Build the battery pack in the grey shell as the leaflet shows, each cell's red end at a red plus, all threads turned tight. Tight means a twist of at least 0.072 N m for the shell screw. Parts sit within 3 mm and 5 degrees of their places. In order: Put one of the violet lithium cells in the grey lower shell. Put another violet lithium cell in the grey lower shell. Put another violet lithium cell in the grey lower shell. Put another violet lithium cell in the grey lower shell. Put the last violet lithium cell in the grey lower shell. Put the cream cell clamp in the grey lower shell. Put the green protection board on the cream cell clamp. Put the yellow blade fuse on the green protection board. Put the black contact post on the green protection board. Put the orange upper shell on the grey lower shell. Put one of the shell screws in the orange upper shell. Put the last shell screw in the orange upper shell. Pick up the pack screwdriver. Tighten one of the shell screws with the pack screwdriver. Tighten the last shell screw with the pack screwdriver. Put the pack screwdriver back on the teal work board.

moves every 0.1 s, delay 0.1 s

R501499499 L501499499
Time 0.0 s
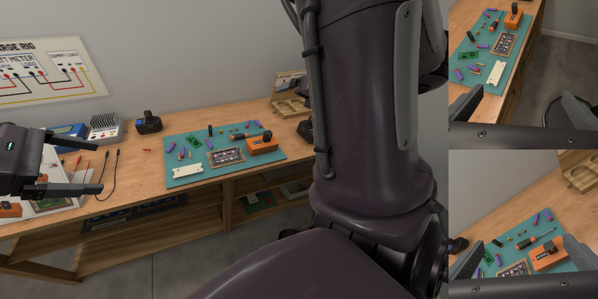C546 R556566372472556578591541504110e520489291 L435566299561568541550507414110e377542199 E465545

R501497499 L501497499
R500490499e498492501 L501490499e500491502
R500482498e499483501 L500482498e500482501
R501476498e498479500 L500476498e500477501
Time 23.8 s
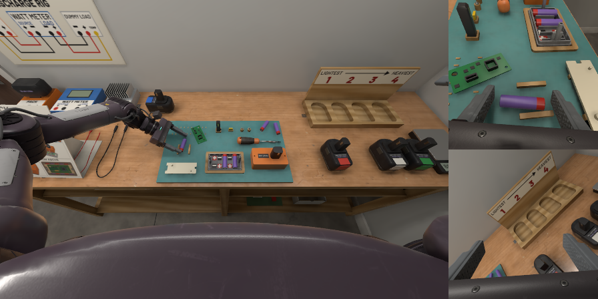C559 R629560317521556580577541451110e554483271 L454652348577562487483500401079e397562289 E500558

hold
L500499499500500499481
hold
hold
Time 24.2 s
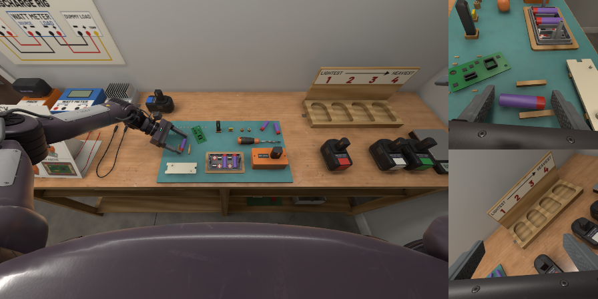C559 R629560317521556580577541451110e554483271 L454652348578561487483500401079e397563289 E500558

hold
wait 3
L500499498500500500494
hold
hold
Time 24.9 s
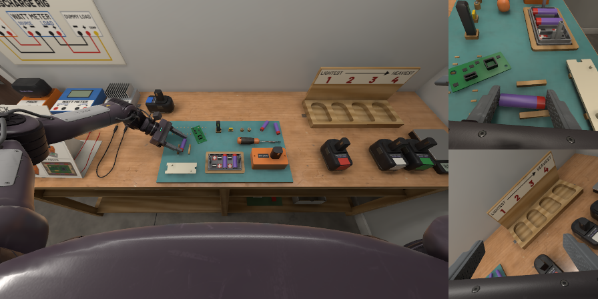C559 R629560317521556580577541451110e554483271 L454652348578561486483500401064e397563289 E500558

hold
L500491499500499500500
L501482499
L501470499500498501500
L505462497500498500500
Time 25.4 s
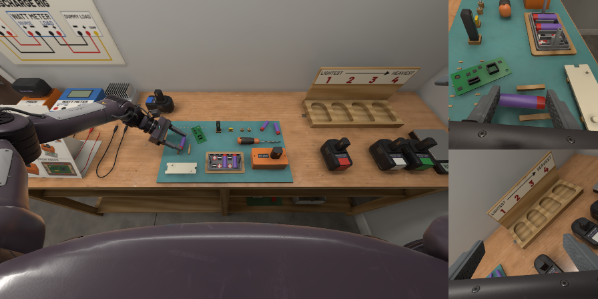C559 R629560317521556580577541451110e554483271 L455645348578562488485499401064e393559287 E500558

L518465490500497500500
L533475482500497500500
L541485478500497500500
L544493477500496499500
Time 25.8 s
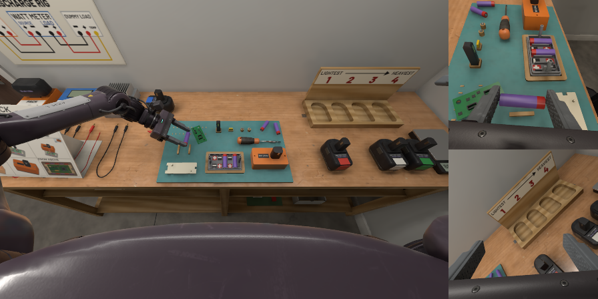C558 R629560317521556580577541451110e554483271 L467634342578562492490500401064e387556281 E500558

L545497477500496499500e498506496
L545499477500497500500
L544503477500497500500
L542508478500497500500
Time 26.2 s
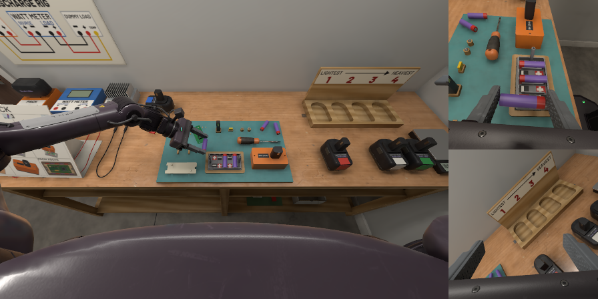C559 R629560317521556580577541451110e553483271 L487634332579562496495499400064e387559280 E500558

L532517483500497500500
L520525489501497499500
L508525495
L501518498500499500500
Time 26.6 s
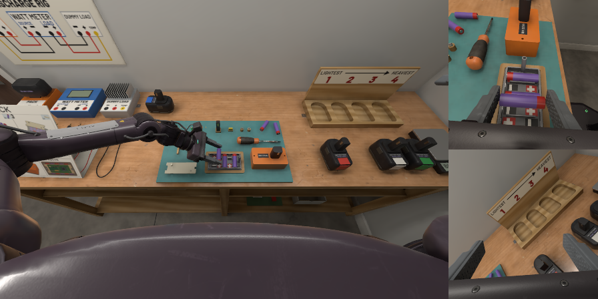C558 R629560317521556580577541451110e553483271 L496644327579561499499500400064e390566282 E500558

L499509499
hold
hold
hold
hold
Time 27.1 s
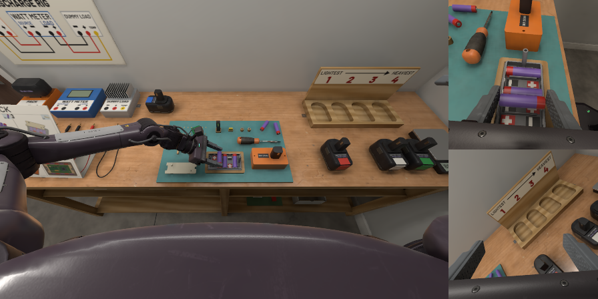C559 R629560317521556580577541451110e553483271 L496646327579562499499500400064e391567282 E500558

hold
L499499499
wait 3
L499504499501499500500
L499508499
L499508499500499500500
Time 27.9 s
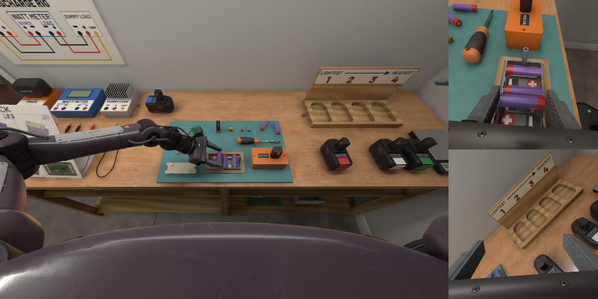C558 R629560317521556580577541451110e553483271 L496648327579562500500500400064e391568282 E500558

L500506499
L500506499
L500505499500500500510
L500503499500500500509
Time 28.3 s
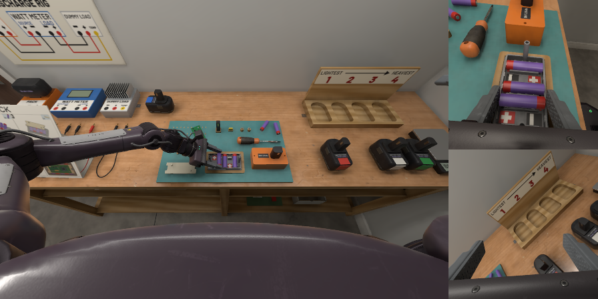C559 R629560317521556580577541451110e553483271 L496651327579562500500500400064e392569282 E500558

hold
hold
hold
hold
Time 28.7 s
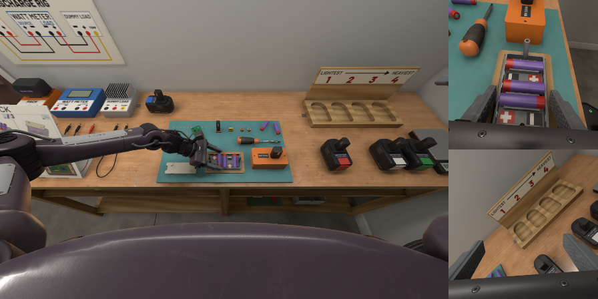C558 R629560317521556580577541451110e553483271 L496651327579562500500500400073e392569282 E500558

hold
hold
R502498498496500499469 L500490499
R504497498491499497500 L497480500500498500500
R505496498488499496500 L484474502500494500500
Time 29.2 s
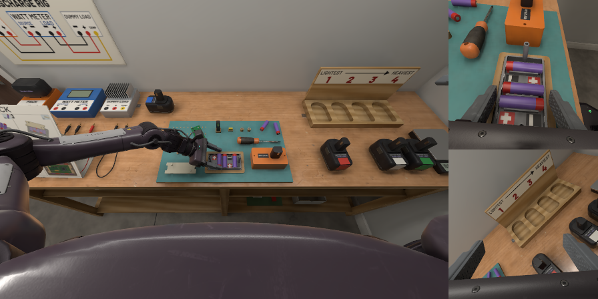C559 R630560317522560577578536449110e551484272 L496647328579562501502500400073e390567282 E500558

R505496498487499495500 L468472504500489500500
R506494497485499494500 L457471506501487500500
R507494496483499494500 L453473506500487500500
R508494496482499494500 L453474507500487500500
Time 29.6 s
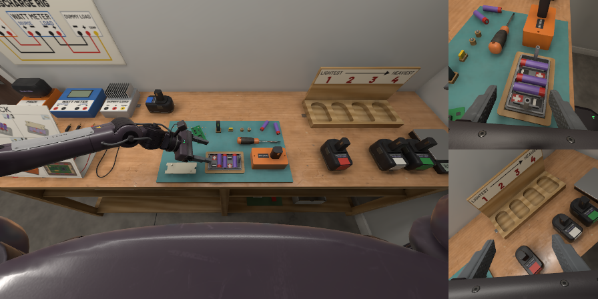C558 R633558316526574562581517445079e544488277 L479635330577562516520500402073e379560268 E500558

R509494497481499494500 L457477507500488500500
R510494497481498494500 L468482505500491499500
R511494497482498494500 L480488503500494500500
R511493496482499494500e497508509 L491494501500497500500
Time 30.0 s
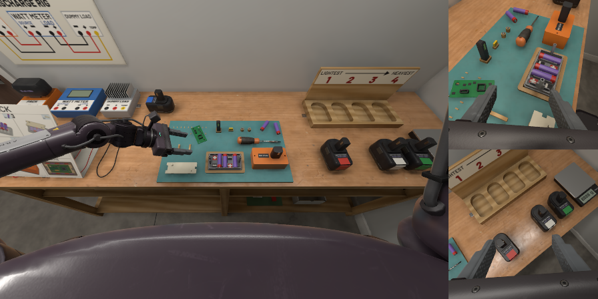C558 R637555316532586539583494445079e541493282 L464627333574562527534500406073e373555256 E500558

R510493496482499494500
R509493496482499494500
R509493496482499494500
R510492496482498494500
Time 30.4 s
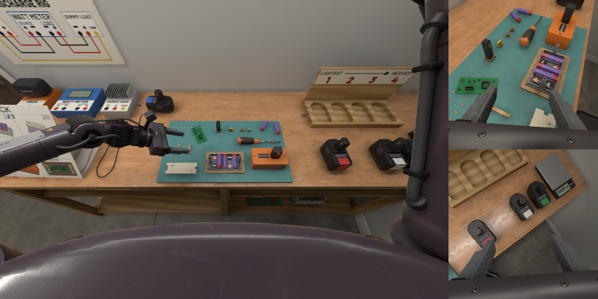C559 R641553314540590515583471451079e540497286 L464627333574561527535500406073e372555255 E500558

R510491496482498494500
R510491495481499494500
R510491495481499494500
R510491496482499494500 L500499499
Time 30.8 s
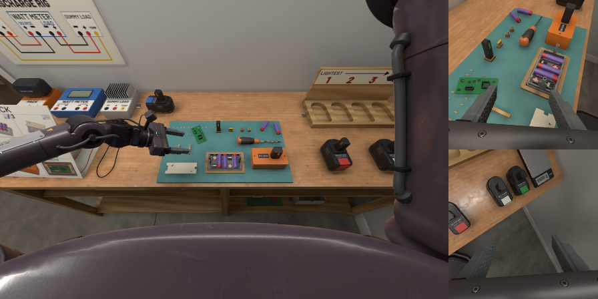C559 R645549313548587490580452465079e542503291 L464627333574561527534500406073e372555255 E500558

R510490497482499494500
R510490496482498494500
R509490496482498494500
R509490496482499494500
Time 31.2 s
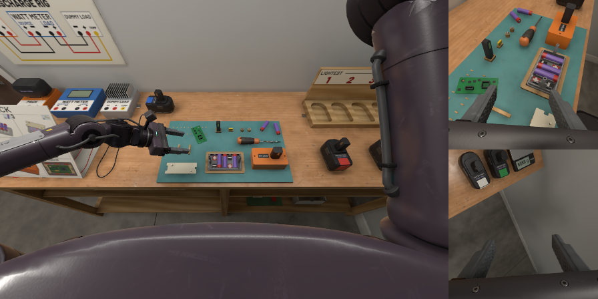C559 R649544312556576468576437482079e544509296 L463627333574561527534500406073e372555255 E500558

R509490497482499494500
R509489497482499493500
R508489498482499493500
R507489498482499493500
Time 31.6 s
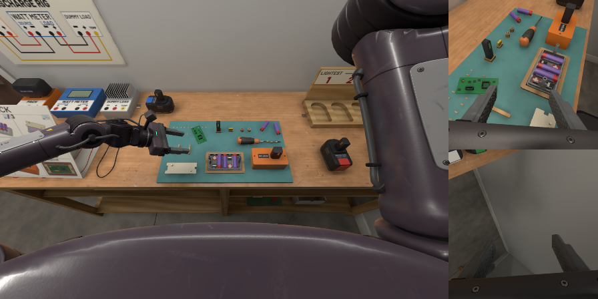C559 R653540311564559450569428502079e546518300 L463627333574561527534500406073e372555255 E500558

R506489498482499493500
R505490498482499492500
R505489499483500492500
R504489499483500492500
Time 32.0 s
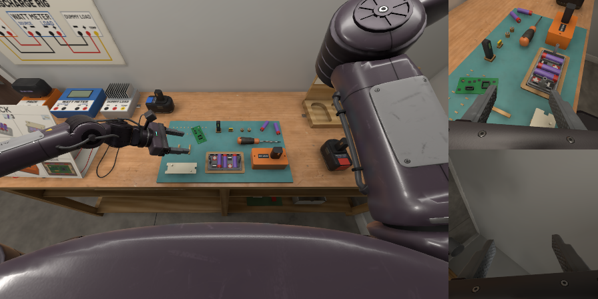C559 R655535312570536438560424523079e547530304 L463627333574561527534500406073e372555254 E500558

R503489499483499491500
R502490500483499491500
R501490501484500491500
R501494500490500494500
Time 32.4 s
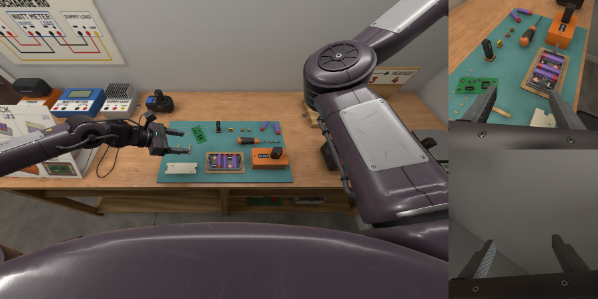C559 R656530312573510433550425543079e547545306 L463627333574561527534500406073e372555254 E500558

hold
hold
hold
hold
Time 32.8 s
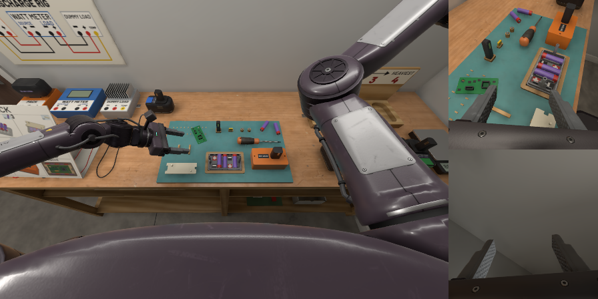C559 R656530312573506432548425545079e547548306 L463627333574561527534500406073e372555254 E500558

hold
R501500498
R502499496 L501500499
hold
hold
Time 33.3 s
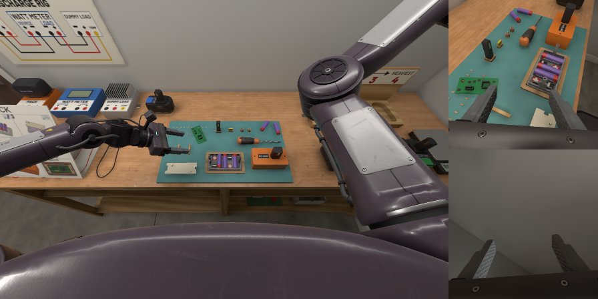C559 R656530312573507432548425545079e547548306 L464627333574561527534500406073e372555254 E500558

L501499499
hold
R500498500496500498500
R500494501489500494500
R499491502485500491500
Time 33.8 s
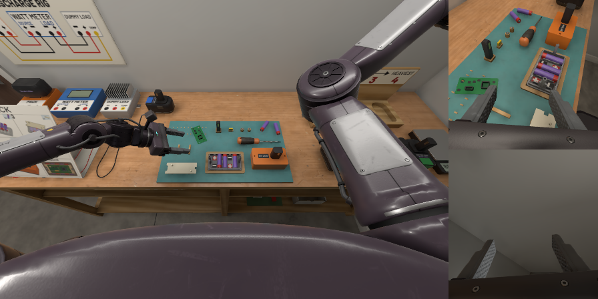C559 R656529312573498432545427551079e548553306 L464627333574561527534500406073e372555255 E500558

R498491502484500489500
R497491502484500489500
R496491503484500489500
R495491504484499488500
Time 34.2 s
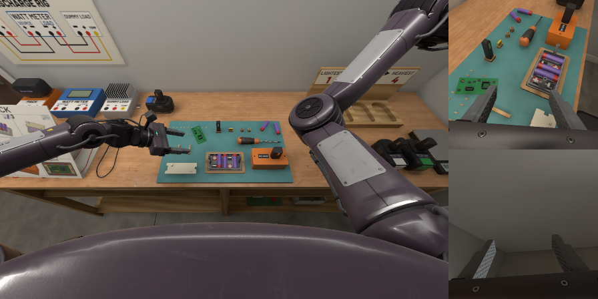C559 R654525314571470436534435568079e551570303 L464627333574561527534500406073e372555255 E500558

R493491504485499488500
R492492504485500488500
R491492505485500487500
R490494506486499487500
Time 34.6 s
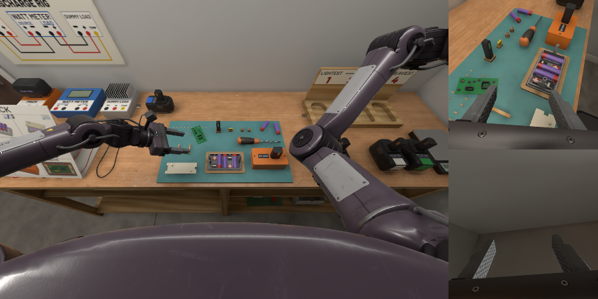C559 R651521317563444447522447582079e557587296 L464627333574561527534500406073e372555255 E500558

R488494507486499486500
R487494506486499486500
R486495506487499486500
R484496507488498485500
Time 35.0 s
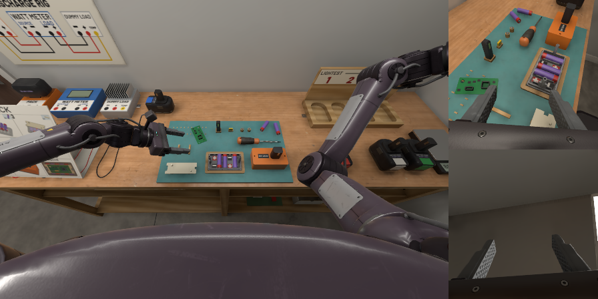C559 R645519321550422462511462592079e565600285 L464627333574561527534500406073e372555255 E500558

R483496508488498485500
R482497508488499485500
R481497507488498485500
R481498507488498484500
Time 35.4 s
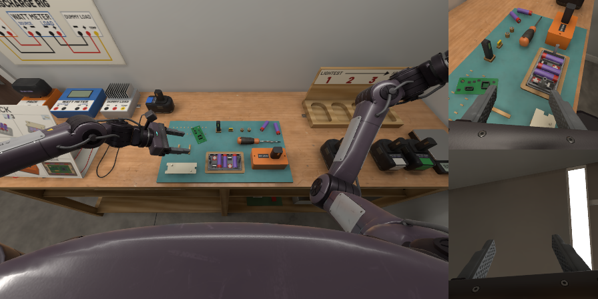C559 R637518325532407479501478598079e575608273 L464627333574561527534500406073e372555255 E500558

R481499508488498484500
R480500508488498484500
R480501509489498485500
R480502509489499484500
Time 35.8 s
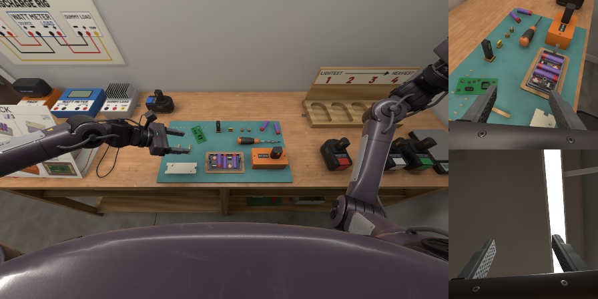C558 R628518329509400497495497600079e586610260 L464627333574562527534500406073e372555255 E500558

R479504509489499484500
R478506509489499484500
R478507509490499483500
R478509509491499483500
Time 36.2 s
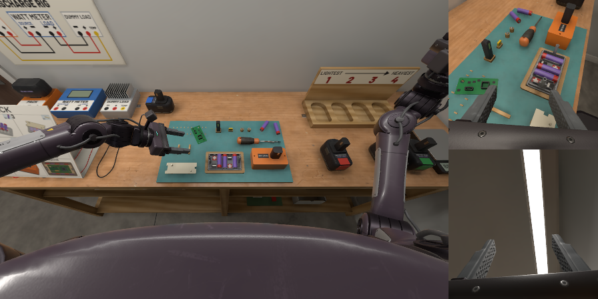C558 R619521334484402514495514599079e598607250 L464627333574561527534500406073e372555255 E500558

R478511510491500483500
R476513511490500483500
R476514511491500483500
R476517510492501482500
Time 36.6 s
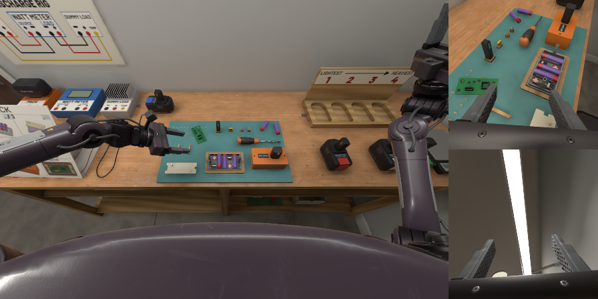C558 R608526340460412527500529596079e609600242 L464627333574562527534500406073e372555255 E500558

R477519511492501482500
R476521511492500482500
R476522511493501482500
R476525512494501481500
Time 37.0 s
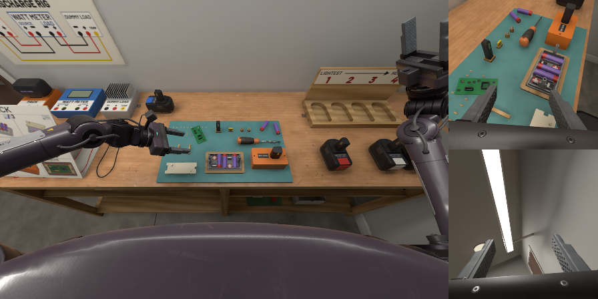C558 R598536345439430537511538592079e619588237 L464627333574562527534500406073e372555255 E500558

R475527513494501481500
R475528513495501481500
R475530512496501481500
R475533512496501481500
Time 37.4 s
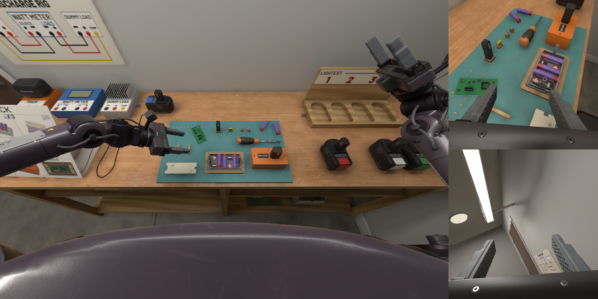C558 R587549351422453542524540589079e625575238 L464627333574562527534500406073e372555255 E500558

R476535513497502481500
R477536513497502480500
R477538513497501480500
R477538513498501480500
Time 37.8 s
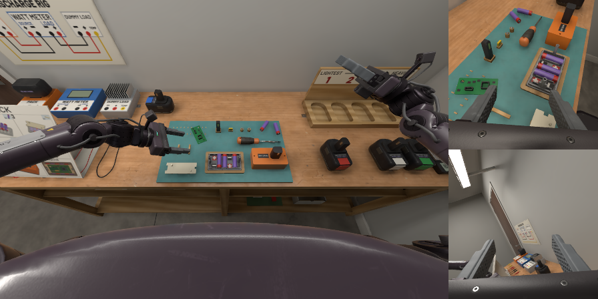C558 R577565358413479545537535586079e628566243 L464627333574562527534500406073e372555255 E500558

R477539513498501480500
R477540513498501480500
R476541513498502480500
R477542513498502480500
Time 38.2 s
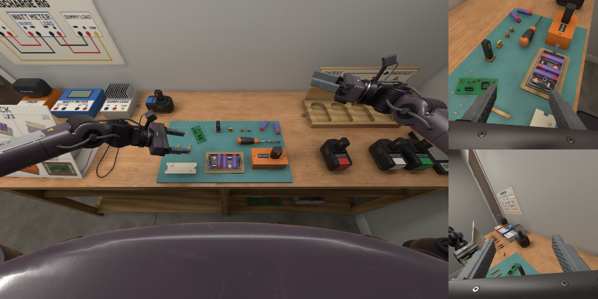C559 R567583365412507547547525584079e627564250 L464627333574562527534500406073e372555255 E500558

R478543513498501480500
R478544514498501481500
R478546514498501481500
R480549513498501481500
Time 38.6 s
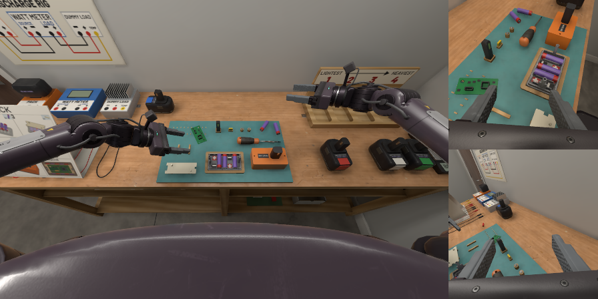C559 R558604371419533548554512583079e623566260 L464627333574562527534500406073e372555255 E500558

R482551512499501481500
R484553510499501484500
R489553507499501489500
R494552503500501494500
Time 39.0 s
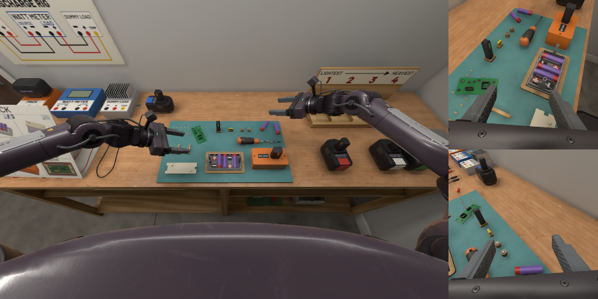C559 R551627376429551548556501583079e617571269 L464627333574562527534500406073e372555255 E500558

R498551500500501498500
R500542499
R501529499
R500516498
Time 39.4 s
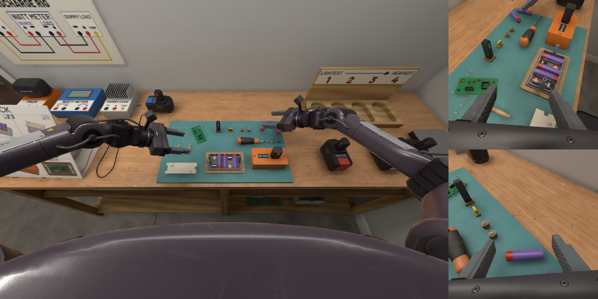C559 R551646377430553548557500582079e611578272 L464627333574562527534500406073e372555255 E500558

R500506498
hold
hold
hold
hold
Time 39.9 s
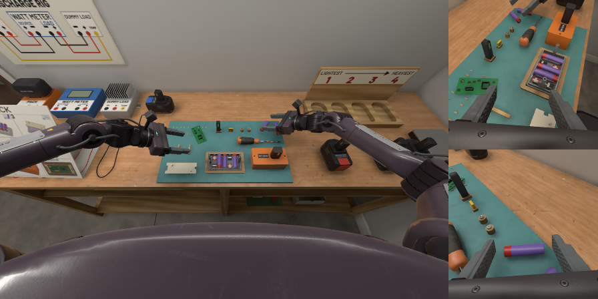C559 R551647376430553548557500582079e611579272 L464627333574562527534500406073e372555255 E500558

R500498499
R499498500
hold
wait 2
R497505500
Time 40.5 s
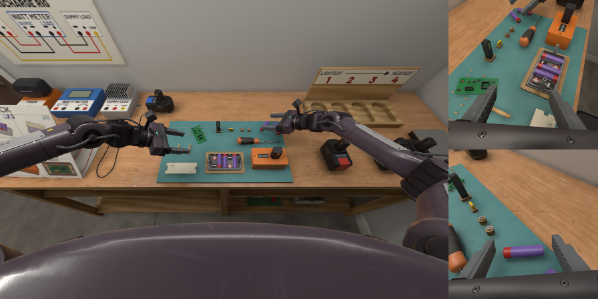C559 R551647377430553548557500582079e611579273 L464627333574562527534500406073e372555255 E500558

R494510501
R494512501
R497510500
R499506499500499500500
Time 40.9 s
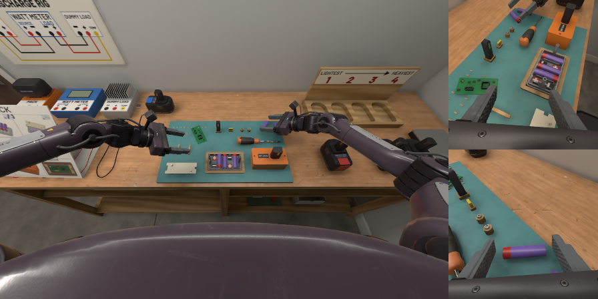C559 R548651378430553548557500582079e608581274 L464627333574562527534500406073e372555255 E500558

hold
hold
R500499498500500500481
hold
R500499499
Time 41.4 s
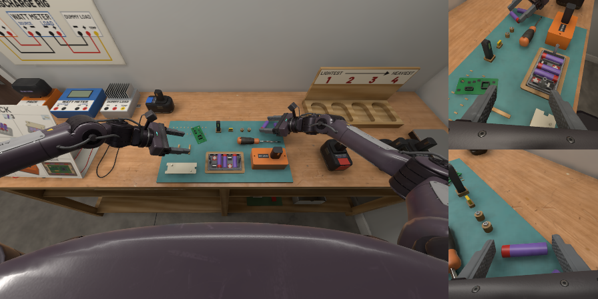C559 R548653377430553547556500583079e607581275 L464627333574561527534500406073e372555255 E500558

hold
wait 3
R500499499500500500494
hold
hold
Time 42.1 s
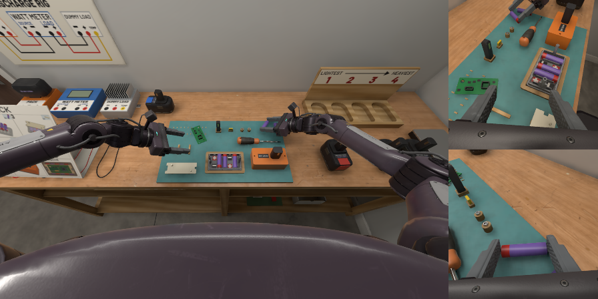C559 R548653378430553547556500583064e607581275 L464627333574562527534500406073e372555255 E500558

R500490498
R500480498500498499500
R498468496499495498500
R493462490499491497500
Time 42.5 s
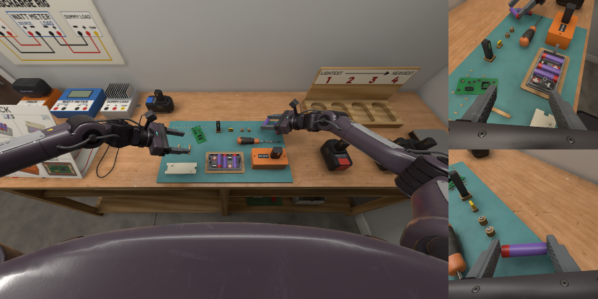C559 R548645377429554545553500585064e610577275 L464627333574562527534500406073e372555255 E500558

R482467478499489497500
R471478466498488496500
R465487460498488496500
R464493458499489497500
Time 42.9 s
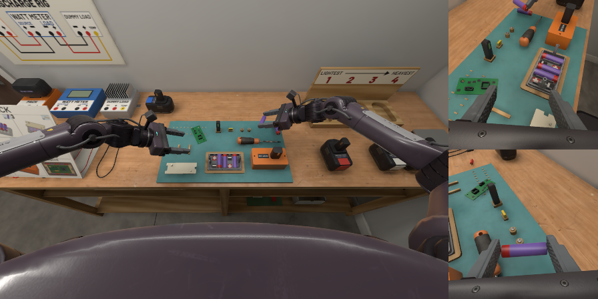C559 R537634365426559531538499592064e614571273 L464627333574561527534500406073e372555255 E500558

R463497458499490497500
R464498458499490497500
R464499459499490497500
R464502458498490497500
